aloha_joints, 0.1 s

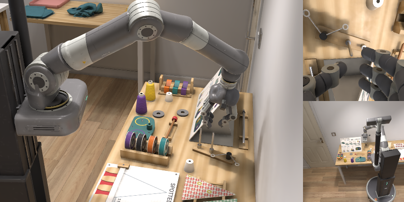R joints 10 53 30 79 -37 70 -164, 670 134 174, -13 13 -98, -96 23 15, 21, tips 0 -24 176, 30 22 178, 0 21 179, -30 21 178. Torso joints 901. Base. Camera 417 -1145 1010, 0 86 -51, 100 1 1
[0.176, 0.933, 0.529, 1.375, -0.651, 1.217, -2.870, 0.14, 0.000, -0.024, 0.176, 0.030, 0.022, 0.178, 0.000, 0.021, 0.179, -0.030, 0.021, 0.178, 0.901, 0.000, 0.000, 0.000]

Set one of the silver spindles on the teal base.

[0.175, 0.939, 0.528, 1.375, -0.652, 1.210, -2.867, 0.14, 0.000, -0.024, 0.176, 0.030, 0.022, 0.178, 0.000, 0.020, 0.179, -0.030, 0.021, 0.178, 0.901, 0.000, 0.000, 0.000]
